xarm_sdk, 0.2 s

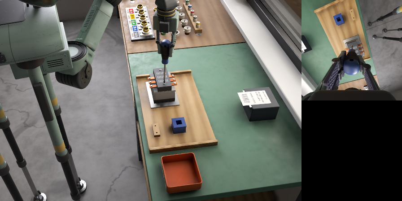R 573 -104 274, 0 0 -100, -88 48 0, 31. Base. Camera 219 -1094 1012, 20 69 -69, 96 -30 -1
arm.set_servo_cartesian([572.8, -103.7, 274.4, -179.8, -0.1, -118.4])
arm.set_gripper_position(218)
base.move(0.0, 0.0, 0.0)

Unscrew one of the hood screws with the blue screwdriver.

arm.set_servo_cartesian([572.6, -104.3, 278.3, -179.8, 0.2, -121.9])
arm.set_gripper_position(153)
